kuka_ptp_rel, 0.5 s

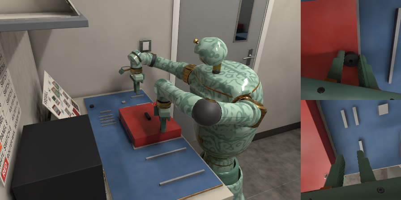R joints 109 67 -73 120 156 -138 -72, 428 -309 128, 0 0 -100, 1 -100 0, 24. L joints 125 20 -98 114 -102 98 -136, 408 36 86, 0 0 -100, 30 95 0, 25. Torso joints 223. Base. Camera 787 850 703, -32 -83 -46, -93 36 1

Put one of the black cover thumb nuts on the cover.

R: PTP_REL {A1 -0.08, A2 0.06, A3 0.05, A4 -0.04, A5 -0.05, A6 0.02, A7 -0.12}
L: PTP_REL {A1 -2.24, A2 -0.26, A3 2.40, A4 -0.32, A5 -2.61, A6 2.85, A7 46.09}
L: GRIP(39.6)
